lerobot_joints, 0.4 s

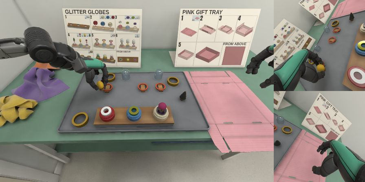R joints 139 98 -107 127 -105 79 -142, 454 -380 182, 0 0 -100, 99 -14 0, 49, tips 15 15 125, 24 79 126, 6 79 126, -10 41 66, -21 39 59. L joints 126 62 -115 120 82 -48 27, 507 144 98, -1 0 -100, -82 58 1, 19, tips 15 -28 124, 24 -61 126, 6 -63 125, -10 -43 56, -22 -42 51. Torso joints 174. Base. Head 0 35. Camera 180 0 415, 68 0 -74, 0 -100 0
{"right_j1.pos": 139.2, "right_j2.pos": 97.7, "right_j3.pos": -107.1, "right_j4.pos": 126.5, "right_j5.pos": -104.7, "right_j6.pos": 79.0, "right_j7.pos": -142.4, "right_grip.pos": 51, "right_thumb_x.pos": 15.1, "right_thumb_y.pos": 14.5, "right_thumb_z.pos": 124.6, "right_index_x.pos": 24.2, "right_index_y.pos": 78.9, "right_index_z.pos": 125.7, "right_middle_x.pos": 6.0, "right_middle_y.pos": 79.0, "right_middle_z.pos": 125.6, "right_ring_x.pos": -9.9, "right_ring_y.pos": 40.8, "right_ring_z.pos": 66.2, "right_little_x.pos": -21.0, "right_little_y.pos": 39.0, "right_little_z.pos": 59.5, "left_j1.pos": 126.2, "left_j2.pos": 62.1, "left_j3.pos": -114.6, "left_j4.pos": 120.3, "left_j5.pos": 82.0, "left_j6.pos": -47.9, "left_j7.pos": 27.1, "left_grip.pos": 20, "left_thumb_x.pos": 14.9, "left_thumb_y.pos": -27.8, "left_thumb_z.pos": 124.4, "left_index_x.pos": 24.0, "left_index_y.pos": -61.3, "left_index_z.pos": 125.9, "left_middle_x.pos": 6.0, "left_middle_y.pos": -63.1, "left_middle_z.pos": 125.1, "left_ring_x.pos": -10.0, "left_ring_y.pos": -43.1, "left_ring_z.pos": 55.8, "left_little_x.pos": -21.7, "left_little_y.pos": -41.8, "left_little_z.pos": 51.3, "t1.pos": 173.7, "forward.pos": 0.0, "left.pos": 0.0, "turn_left.pos": 0.0, "pan.pos": -0.1, "tilt.pos": 35.1}

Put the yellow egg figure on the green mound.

{"right_j1.pos": 139.1, "right_j2.pos": 97.8, "right_j3.pos": -107.4, "right_j4.pos": 126.5, "right_j5.pos": -104.8, "right_j6.pos": 78.7, "right_j7.pos": -142.3, "right_grip.pos": 52, "right_thumb_x.pos": 15.2, "right_thumb_y.pos": 14.7, "right_thumb_z.pos": 124.6, "right_index_x.pos": 24.2, "right_index_y.pos": 79.0, "right_index_z.pos": 125.7, "right_middle_x.pos": 6.0, "right_middle_y.pos": 79.0, "right_middle_z.pos": 125.6, "right_ring_x.pos": -9.9, "right_ring_y.pos": 40.7, "right_ring_z.pos": 66.2, "right_little_x.pos": -20.7, "right_little_y.pos": 39.0, "right_little_z.pos": 59.6, "left_j1.pos": 128.1, "left_j2.pos": 50.9, "left_j3.pos": -110.5, "left_j4.pos": 131.4, "left_j5.pos": 72.4, "left_j6.pos": -55.7, "left_j7.pos": 58.3, "left_grip.pos": 3, "left_thumb_x.pos": 16.7, "left_thumb_y.pos": -40.4, "left_thumb_z.pos": 121.5, "left_index_x.pos": 22.7, "left_index_y.pos": -53.8, "left_index_z.pos": 123.7, "left_middle_x.pos": 5.5, "left_middle_y.pos": -57.7, "left_middle_z.pos": 123.3, "left_ring_x.pos": -10.1, "left_ring_y.pos": -43.5, "left_ring_z.pos": 55.5, "left_little_x.pos": -21.3, "left_little_y.pos": -41.8, "left_little_z.pos": 51.3, "t1.pos": 175.5, "forward.pos": 0.0, "left.pos": -0.1, "turn_left.pos": 0.0, "pan.pos": -0.2, "tilt.pos": 35.2}
